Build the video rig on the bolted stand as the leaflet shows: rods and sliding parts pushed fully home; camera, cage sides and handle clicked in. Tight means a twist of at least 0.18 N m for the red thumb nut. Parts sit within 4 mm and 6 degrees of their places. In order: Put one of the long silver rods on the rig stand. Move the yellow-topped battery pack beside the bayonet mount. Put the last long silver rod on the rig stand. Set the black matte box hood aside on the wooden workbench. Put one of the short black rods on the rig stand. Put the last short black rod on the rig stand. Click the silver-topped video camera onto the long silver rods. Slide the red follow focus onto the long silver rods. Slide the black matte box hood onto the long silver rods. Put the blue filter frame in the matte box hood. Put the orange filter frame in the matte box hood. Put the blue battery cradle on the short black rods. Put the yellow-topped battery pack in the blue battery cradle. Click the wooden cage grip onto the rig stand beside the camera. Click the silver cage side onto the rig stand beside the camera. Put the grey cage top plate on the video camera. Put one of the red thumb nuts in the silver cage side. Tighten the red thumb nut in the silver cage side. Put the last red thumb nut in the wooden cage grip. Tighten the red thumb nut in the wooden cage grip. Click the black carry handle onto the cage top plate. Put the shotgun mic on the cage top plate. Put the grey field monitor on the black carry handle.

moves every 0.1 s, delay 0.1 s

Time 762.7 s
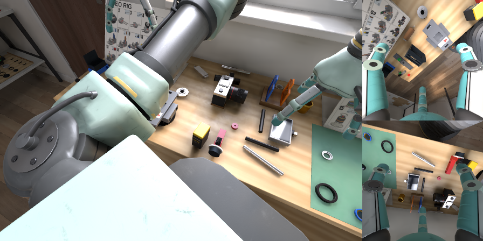C554 R572570306500600500428500570142t500418647i571541647m429541647e610525248 L467554377500600500572500430142t500582647i571459647m429459647e518518336 E544554

R500499498 L500498498
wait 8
R501499497 L498498497500500501500t500499500i499500500m501500500
R507501487500497500500 L490495492497498508500t500491500i492505500m508505500
R515504475500495500500 L480491485493497516500t500488500i490506500m510506500
R525507461500492500500 L471486478490495523500t500489500i490506500m510506500
R531509451500489500500 L468482474488493528500t500492500i491505500m509505500
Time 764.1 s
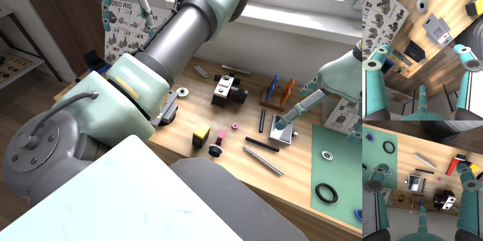C554 R574571303500600500426500568142t500418647i571541647m429541647e613525245 L463553375492600496573503432131t500574647i564463647m436463647e518520336 E544554

R534510445500488500500 L470476472487492531500t500494500i490505500m510506500
R534510443500488500500 L476471471486491533500t500495500i490505500m510506500
R534510444500488500500 L484466470486491533500t500495500i491506500m509505500
R535510444500488500500 L493461468487490533500t500493500i491506500m510506500e513525494
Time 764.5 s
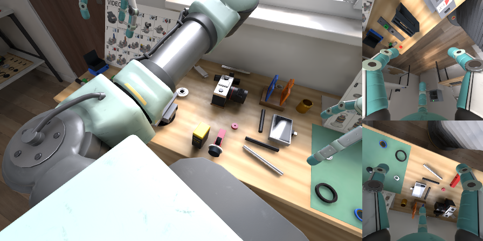C554 R585575285500600500418500557142t500418647i571541647m429541647e623528228 L452545366459589479575520436108t500564647i552469647m448470647e520528337 E544554

R535510444500487500500 L504457467488489533500t500492500i490506500m510506500e516524490
R535510444499487500500 L514455465489487533500t500492500i490506499m510506499e517523488
R534510444499487500500 L523455464490486532500t500492499i490506494m510506493e517523487
R534511444499488500500 L530458464491486530500t500492500i490506490m511506490e518522484
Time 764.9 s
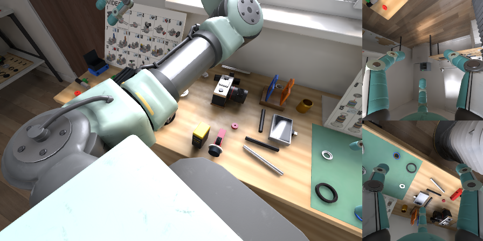C554 R597579266500600501410500544142t500418647i571541647m429541647e630531204 L451530354432562460571540442084t500556647i541476647m459477647e525537335 E544554

R534510445500488500500 L537463465493486527500t500492500i489506488m511506488
R534510445500488500500 L542468465496486525500t500488494i490506491m510505491
R534510445500488500500 L545473465498486522500t500488491i497502495m503502495
R533511445500488500500 L547478464499486520500t500489488i497501498m502501498e518514478
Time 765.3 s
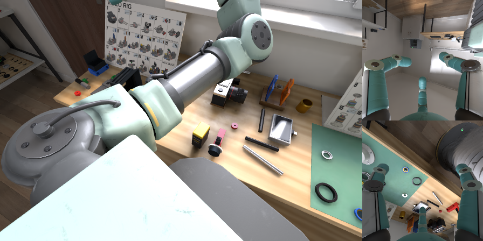C554 R610583247500600501404500530142t500418647i571541647m429541647e630533180 L463516341424533444563559449055t500544646i527484634m473484634e531544329 E544554

R533510445500488500500 L549484464501485518500t500488491i497501500m502501500
R533509447500488499500 L550488464502485517500t500491495i499500500m501500500e510521485
R529508453499489499500 L550494464504485515500t500497502i494504497m506504497e502529494
R523507462499491499500 L550499464505486513500t500506503i499501500m501501500e495534502
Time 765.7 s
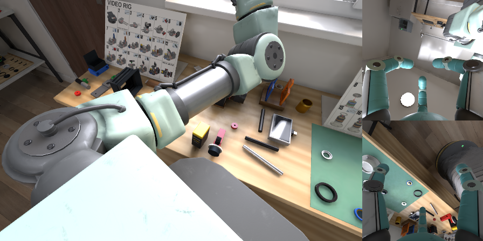C554 R622587228499600501401499515142t500418647i571541647m429541647e624537157 L481509328429516432555573459041t500529633i524486633m476486633e536549322 E544554

R513504477499494500500 L549505464507486511500t500501499e490534507
L549508465508486510500t500498497e483533514
L545512466509487508500t500496497e471532526
L542514468510488506500t500497499i499500500m501500500e460525537
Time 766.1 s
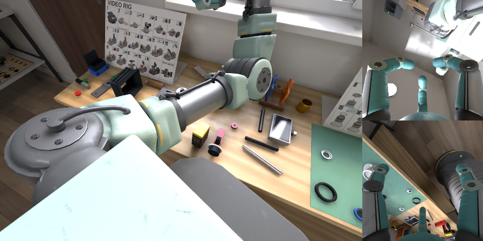C554 R629589218499600500400499507142t500418647i571541647m429541647e620540148 L500509316439511422549584474039t500530634i523487633m477487632e534561324 E544554

R498498500 L540519468511488504500i501500500m500500501e453516543
L541524468513487503500t500498500i501500500m500500501e454505541
L543529468515487502500t500499500i501500500m499500500e457493538
L543533469518488501500e463482533
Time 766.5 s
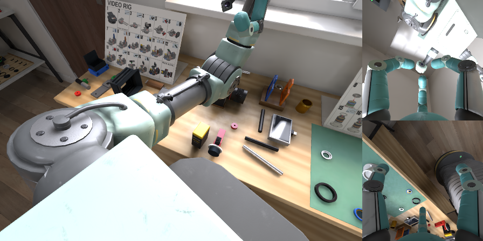C554 R629589217499600500400499507142t500418647i571541647m429541647e620540148 L516516304449518416545589492038t500527633i523487633m477487633e521568335 E544554

L542537472520489499500e468473529
L540541476522489497500e474467524
L539544481524490495500e480460519
L537546486526492493500e484458514
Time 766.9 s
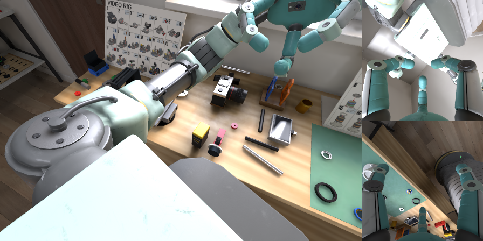C554 R629589217499600500400499507142t500418647i571541647m429541647e620540148 L533529294460537416543588518038t500527633i524487633m476487633e510560345 E544554

L536547492528493491500e493461507
L534548499531495489500
L533545507532498487500
L530540514533500487500
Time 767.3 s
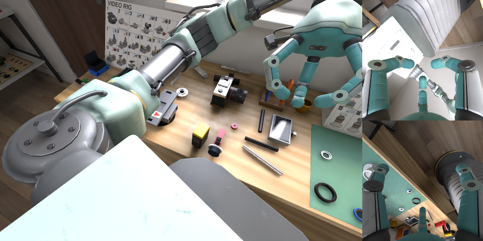C554 R629590217499600500400499507142t500418647i571541647m429541647e620540148 L547547290471566431548573549038t500527633i524487633m476487633e508548348 E544554

L527533520533502487500
L525527525533503487500
L522520528531505487500
L519516527528505489500
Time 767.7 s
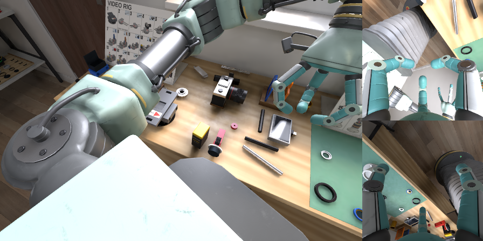C554 R629590217499600500400499507142t500418647i571541647m429541647e620540148 L557562298482591463558540571038t500527633i524487633m476487633e509536347 E544554

L513510521521504492500
L506505511512502495500
hold
hold
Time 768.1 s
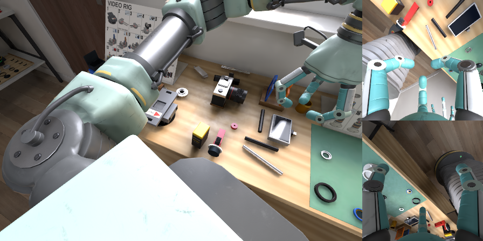C554 R629590218499600500400499507142t500418647i571541647m429541647e620540148 L564567306491599490565513575038t500527633i524487633m476487633e510528345 E544554

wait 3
R498498500 L498498500
R498497500 L497498499
hold
hold
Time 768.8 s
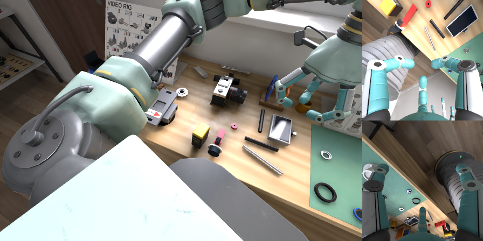C554 R628590218499600500400499507142t500418647i571541647m429541647e620540148 L564566306492599491565512575038t500527633i524487633m476487633e509528345 E544554

R498498500
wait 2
L501511498
L503524497500501500500
L506540494500502500500
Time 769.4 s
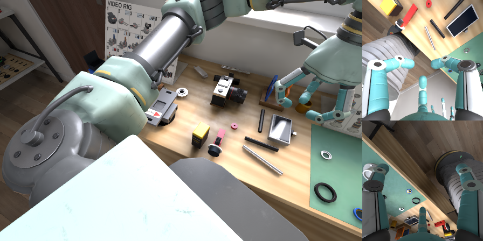C554 R628589218499600500400499507142t500418647i571541647m429541647e620540148 L564567306492599491565512575038t500527633i524487633m476487633e509528345 E544554

L508550493500502500500e513540497
L510557491500503500500
L510559491500503500500
L511559491500503499500
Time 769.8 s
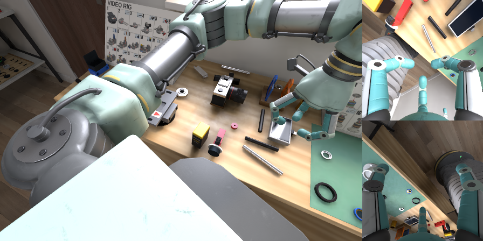C554 R628589218499600500400499507142t500418647i571541647m429541647e620540148 L567583304491599491566513574038t500527633i524487633m476487633e513540345 E544554

L510559491500502499500
L510559491500502499500
L510557491500503500500
L509549492
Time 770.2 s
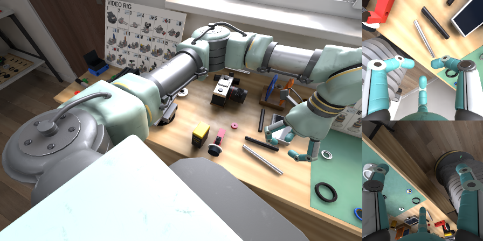C554 R628589218499600500400499507142t500418647i571541647m429541647e620540148 L571604301491599491569513572038t500527633i524487633m476487633e516555342 E544554

L506539494
L503523496500501499500
L500510498
hold
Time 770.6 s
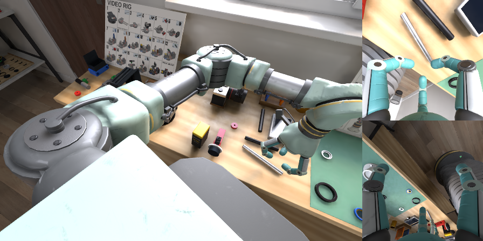C554 R628589218499600500400499507142t500418647i571541647m429541647e620540149 L574620298491599491570513570038t500527633i524487633m476487633e518564339 E544554

hold
hold
L499499500
hold
hold
L499499501
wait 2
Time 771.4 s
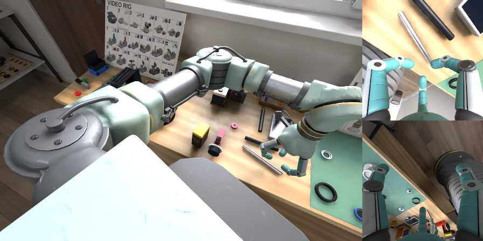C554 R628589218499600500400499507142t500418647i571541647m429541647e620540149 L574620298491599491571513570038t500527633i524487633m476487633e518565339 E544554

L499498500
hold
hold
L498510499500499500500e501511496
L497521498e499519495
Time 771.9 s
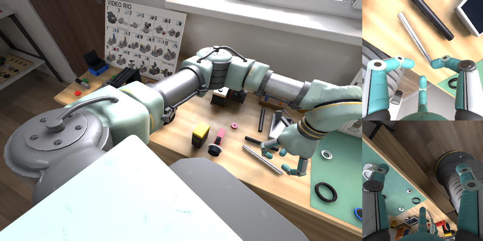C554 R628589218499600500400499507142t500418647i571541647m429541647e620540149 L574620299491599491571513570038t500527633i524487633m476487633e518564339 E544554

L496529498500498500500
L497529499
L497527499
L497523499
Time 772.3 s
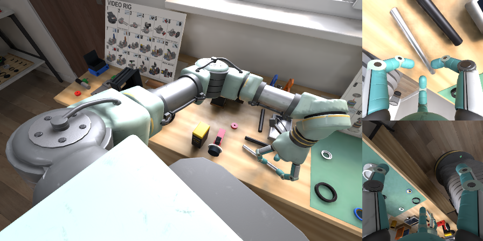C554 R628589218499600500400499507142t500418647i571541647m429541647e620540149 L573630298491599491569513571038t500527633i524487633m476487633e517571338 E544554

L498514499
L499506499
hold
hold
hold
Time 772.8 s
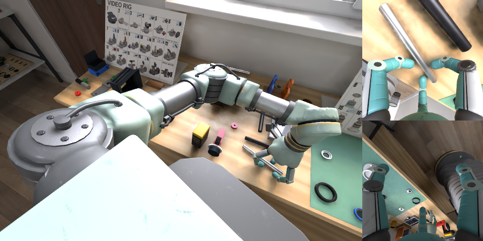C554 R628589218499600500400499507142t500418647i571541647m429541647e620540149 L573635298491599491569512571037t500526632i524487633m476487633e516575337 E544554

Lt500496501i495502500m504502500
hold
L498500499500500500500i495502500m504502500
Lt500497500i495503500m504502500
L498500500i496503500m504502500
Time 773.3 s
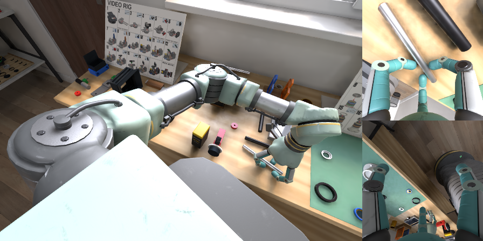C554 R628589218499600500400499507142t500418647i571541647m429541647e620540149 L573635298492599491569512571028t500522632i519489633m480489633e516575337 E544554

Lt500498500i496503500m504502500
Lt500497501i495503500m504502500
Lt500502501i495503500m504503500
Li500500499m504503500
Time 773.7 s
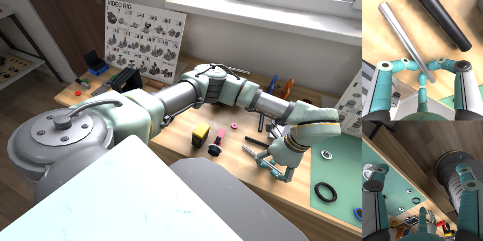C554 R628589218499600500400499507142t500418647i571541647m429541647e620540149 L573635298492599491569512571020t500519632i514491633m484491633e516575337 E544554

Lm505503499
Lm505503499
Lm505503500
Lm504503500
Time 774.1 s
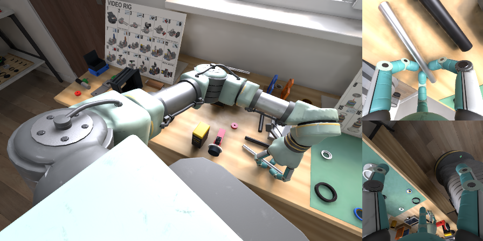C554 R628589218499600500400499507142t500418647i571541647m429541647e620540149 L573635298491599491569512571018t500521632i514491632m489493633e516575337 E544554

Lm505504499
Lm505504499
Lm505505499
Lt500496499i496503498m505504495
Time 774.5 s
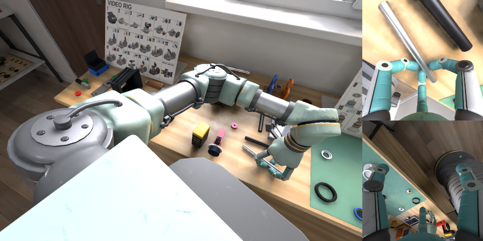C554 R628589218499600500400499507142t500418647i571541647m429541647e620540149 L573635298491599491569512571016t500521632i515491632m492494634e516575337 E544554

L499500500t500490495i488507492m512509488
Lt500484491i482511485m518512480
Lt500483490i484510486m517513481
Lt500483490i484509487m516513483
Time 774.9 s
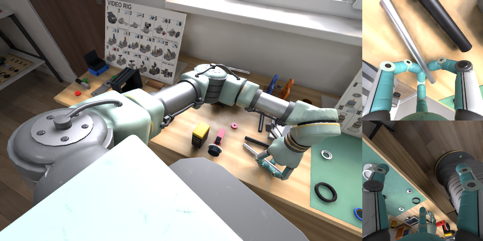C554 R628589218499600500400499507142t500418647i571541647m429541647e620540149 L573636298491599491569512571008t500519631i509494629m497494630e516575336 E544554

Lm515513485
L498500500
Lm515514484
L499501500
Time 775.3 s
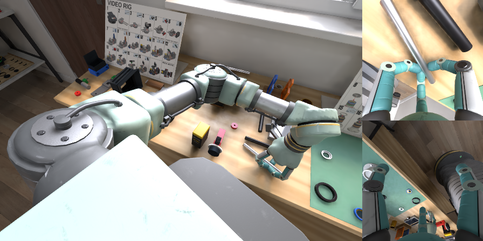C554 R628589218499600500400499507142t500418647i571541647m429541647e620540149 L573636298491599491569512571008t500519631i509494630m497494631e516575336 E544554

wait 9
Li485510486m515515485
hold
hold
L498489500
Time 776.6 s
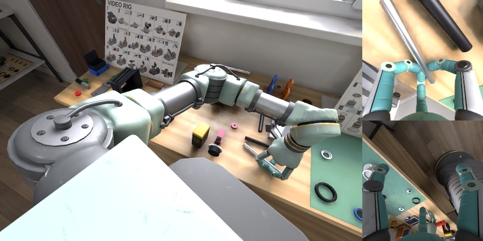C554 R628589218499600500400499507142t500418647i571541647m429541647e620540149 L573636298492599491569512571008t500519631i509494630m497494631e516575336 E544554

L498477500
L499467500
L499466500t500483489m514515485
L499476500
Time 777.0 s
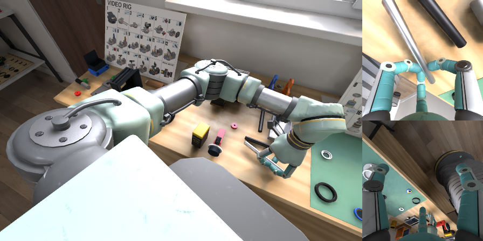C554 R628589218499600500400499507142t500418647i571541647m429541647e620540148 L573630298491599491569512571008t500519632i509494630m497494631e517572338 E544554

hold
hold
L499498500
hold
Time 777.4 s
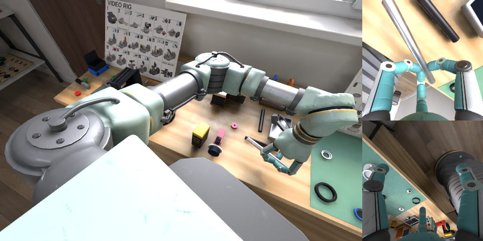C554 R628589218499600500400499507142t500418647i571541647m429541647e620540149 L573624298491599491569512571008t500519632i509494630m497494631e517568338 E544554

hold
L491493507500498500500
L482487515500496499500
L471480525500494499500t500483488m513515486
L463477531500493499500
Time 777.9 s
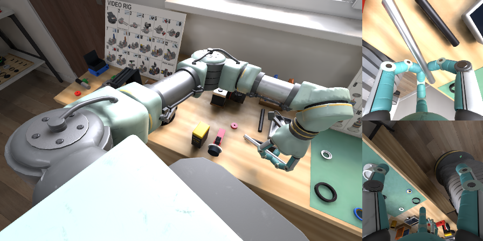C554 R628589218499600500400499507142t500418647i571541647m429541647e620540149 L570622301492599491567512573008t500519632i509494630m497494631e515567341 E544554

L458478535500491500500e456492527
L456481537500491500500
L455488539500490500500
L454493540500491499500
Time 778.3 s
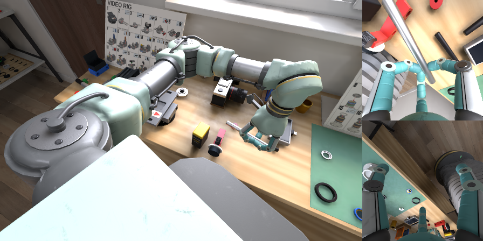C554 R628589218499600500400499507142t500418647i571541647m429541647e620540148 L556615313494599490559511580008t500519632i509494630m497494631e500564350 E544554

L453497540499491499500
L453498540499491499500
L453499540499491500500
L453501539500491500500t500483487m512516486
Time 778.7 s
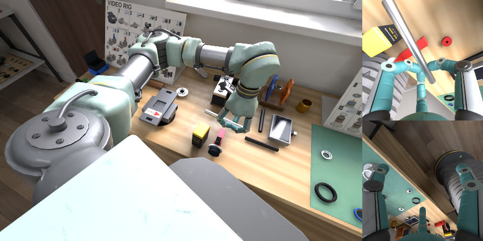C554 R628589217499600500400499507142t500418647i571541647m429541647e620540148 L540614327497599489550511586008t500519632i509494630m497494631e479563357 E544554

L457509536500490500500
L463519531500489500500
L475533521499490500500
L485540512500492500500
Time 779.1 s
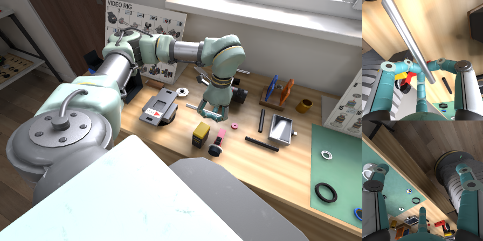C554 R629589217499600500400499507142t500418647i571541647m429541647e620540148 L526619339498599488539512591008t500519631i509494630m497494631e459563358 E544554

L487533507500495500500
L484518507
L486506506
Lm512516487
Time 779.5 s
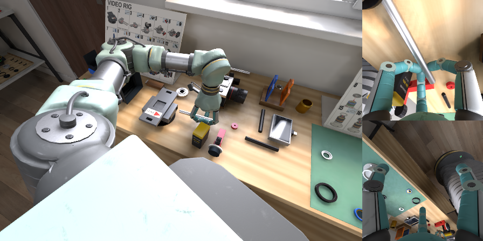C554 R629589217499600500400499507142t500418647i571541647m429541647e620540148 L521629343499599487533512593008t500519631i509494630m497494631e452569356 E544554

L497499500
L499499499500499500500
hold
hold
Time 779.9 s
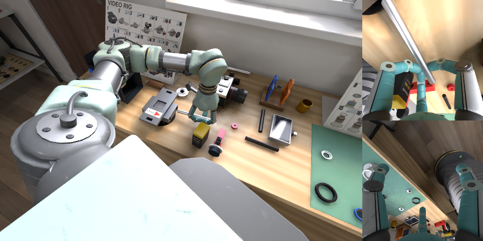C554 R629589217499600500400499507142t500418647i571541647m429541647e620540148 L520629343499599487533512594008t500519631i509494630m497494631e450569356 E544554

hold
L498498500502502503500
L498498500503502505500
L497498501503502505500m511517488
L496499502
